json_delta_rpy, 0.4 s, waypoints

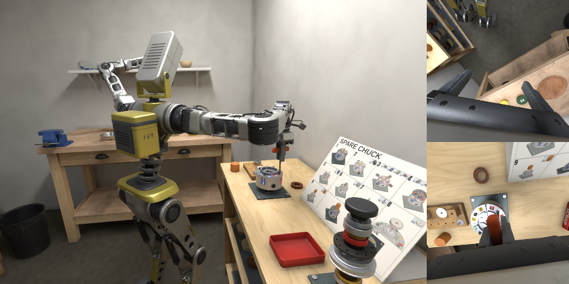R 311 -464 171, 1 -2 -100, -62 -79 1, 15. L 331 317 410, 0 0 -100, 0 100 0, 110. Base. Camera -552 -799 509, 74 60 -28, 62 -78 -3

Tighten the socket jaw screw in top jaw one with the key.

{"right": {"position": {"x": -0.7, "y": 1.7, "z": -6.0}, "rotation": {"roll": 1.2, "pitch": 0.4, "yaw": -55.9}, "grip": 0.00}, "left": {"position": {"x": 0.8, "y": -0.8, "z": 0.4}, "rotation": {"roll": 0.1, "pitch": 0.0, "yaw": 0.0}}, "base": {"forward": 0.0, "left": 0.1, "turn_left": 0.0}}
